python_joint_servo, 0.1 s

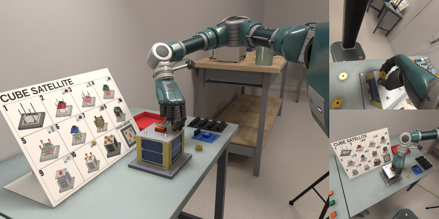R joints 101 50 -111 99 133 -72 -88, 447 -120 121, 1 0 -100, -58 82 0, 17, tips 17 32 124, 24 63 125, 6 63 125, -10 40 62, -21 39 56. Torso joints 630. Base. Camera 269 620 420, 26 -91 -31, -96 -27 -1
arm.servo_j([1.770, 0.865, -1.937, 1.735, 2.326, -1.250, -1.538])
arm.gripper.move(0.017)
arm.move_thumb(0.017, 0.032, 0.124)
arm.move_index(0.024, 0.063, 0.125)
arm.move_middle(0.006, 0.063, 0.125)
arm.move_ring(-0.010, 0.040, 0.062)
arm.move_little(-0.021, 0.039, 0.056)
torso.move(0.630)
base.move(0.000, 0.000, 0.000)

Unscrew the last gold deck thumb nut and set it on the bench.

arm.servo_j([1.737, 0.735, -1.904, 1.629, 2.315, -1.500, -1.865])
arm.gripper.move(0.002)
arm.move_thumb(0.016, 0.044, 0.120)
arm.move_index(0.023, 0.055, 0.123)
arm.move_middle(0.006, 0.058, 0.123)
arm.move_ring(-0.010, 0.040, 0.060)
arm.move_little(-0.020, 0.040, 0.054)
torso.move(0.631)
